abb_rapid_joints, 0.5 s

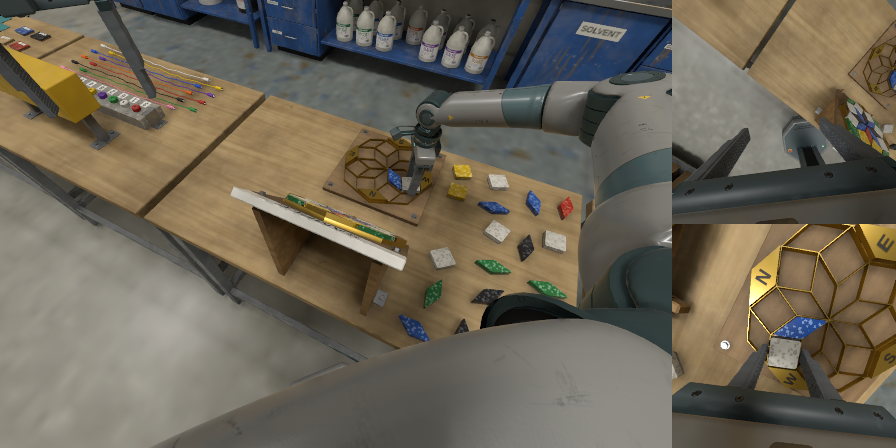R joints 74 56 -102 83 -97 64 -36, 607 -452 42, 0 0 -100, 91 -41 0, 60. L joints 113 33 -96 92 -70 96 -121, 621 174 469, 0 0 -100, 0 -100 0, 128. Torso joints 863. Base. Head -20 57. Camera 123 -25 734, 51 -19 -84, -34 -94 0
T_ROB_R: MoveAbsJ [73.5,55.5,-101.7,83.0,-96.8,63.8,-36.0], vmax, fine, tool0;
T_ROB_R: g_MoveTo 60.3;
T_ROB_L: MoveAbsJ [113.1,33.0,-95.7,92.1,-70.5,96.2,-120.8], vmax, fine, tool0;
T_ROB_L: g_MoveTo 128.0;
Set_torso [862.9];
Set_base [0.0,0.0,0.0];
Set_head [-20.0,57.0];

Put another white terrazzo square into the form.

T_ROB_R: MoveAbsJ [75.9,60.5,-100.5,84.5,-95.0,66.5,-40.3], vmax, fine, tool0;
T_ROB_R: g_MoveTo 69.7;
Set_base [0.1,0.0,0.0];
Set_head [-19.9,56.9];
